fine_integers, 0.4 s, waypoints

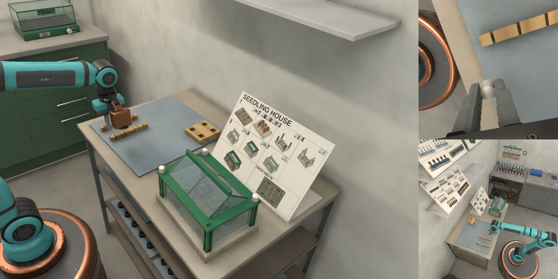R 472 -63 120, 1 1 -100, 98 -18 0, 18. Base. Camera -60 -1062 865, 60 54 -60, 69 -72 4
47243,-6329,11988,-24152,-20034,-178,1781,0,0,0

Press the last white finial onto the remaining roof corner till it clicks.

44730,-22817,15919,-24227,-20079,-38,0,-2,3,0
